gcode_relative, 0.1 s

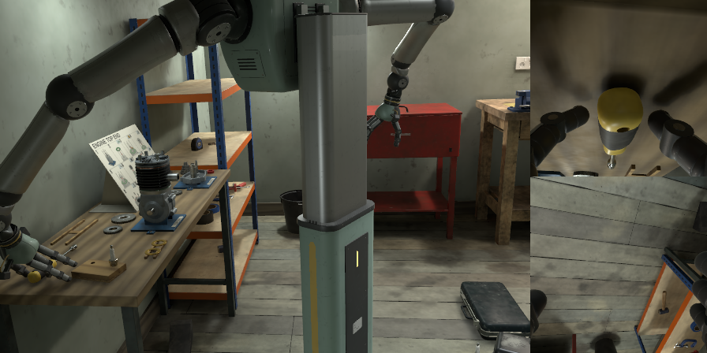R 94 -633 203, 26 5 -96, 62 76 21, 117, tips 0 -68 145, 23 67 147, 0 67 147, -23 67 147. L 490 540 22, 28 -42 -86, 84 55 1, 47, tips 0 33 145, 23 -102 129, 0 -31 147, -23 -103 129. Base. Camera -784 1033 596, 64 -72 -27, -76 -65 -5

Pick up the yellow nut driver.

T1 G91 G1 X0.0 Y0.0 Z0.0 A0.0 B0.0 C0.0 S117.7
T2 G91 G1 X0.0 Y0.0 Z0.0 A0.0 B0.0 C0.0 S42.2
T2 M100 (thumb) 0.0 -3.3 0.0
T2 M100 (middle) 0.0 4.1 0.1
